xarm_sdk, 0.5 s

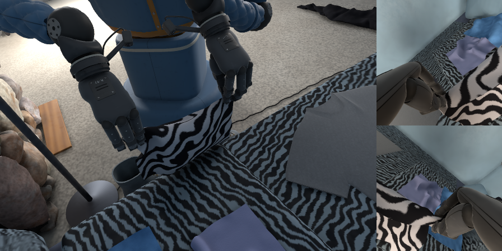R 663 166 507, 4 4 -100, 73 68 5, 1, tips 16 36 125, 24 55 126, 6 53 127, -13 48 121. L 504 333 499, 2 2 -100, -73 -68 -3, 0, tips 15 -37 124, 24 -52 125, 6 -52 125, -13 -48 121. Camera 923 374 826, -67 -24 -70, -22 97 -12
right.set_servo_cartesian([662.5, 165.9, 506.8, 176.9, -0.1, 133.2])
right.set_gripper_position(7)
right.move_thumb(16.1, 36.4, 124.7)
right.move_index(24.1, 54.6, 125.5)
right.move_middle(5.6, 52.7, 126.6)
right.move_ring(-12.6, 47.6, 120.5)
left.set_servo_cartesian([504.0, 332.9, 499.3, -178.3, 0.3, -47.1])
left.set_gripper_position(0)
left.move_thumb(14.6, -37.0, 124.0)
left.move_index(23.9, -51.9, 125.4)
left.move_middle(5.6, -52.3, 125.4)
left.move_ring(-12.6, -47.5, 121.1)

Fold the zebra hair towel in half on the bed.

right.set_servo_cartesian([691.7, 196.8, 447.3, 168.6, 0.0, 133.1])
right.set_gripper_position(0)
right.move_thumb(21.6, 75.1, 106.0)
right.move_index(22.1, 32.5, 114.8)
right.move_middle(5.6, 37.6, 118.5)
right.move_ring(-13.1, 47.5, 120.5)
left.set_servo_cartesian([533.1, 364.3, 442.2, -173.2, 0.0, -47.1])
left.move_thumb(21.2, -72.1, 106.6)
left.move_index(22.0, -29.1, 114.7)
left.move_middle(5.6, -39.9, 118.7)
left.move_ring(-13.1, -48.2, 121.1)
